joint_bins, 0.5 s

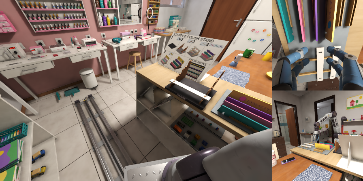R joints 83 12 108 0 50 -25, 381 -508 110, 2 -16 -99, 51 -84 15, 50, tips 18 -33 146, 18 33 146, -18 33 147, -18 -33 147. Torso joints 227. Base. Camera 333 178 407, 75 -11 -66, -14 -99 0

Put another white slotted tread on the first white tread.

155 175 67 126 169 103 102 128 128 128 128 128 128 128 128 128 128 128 128 128 128 128 128
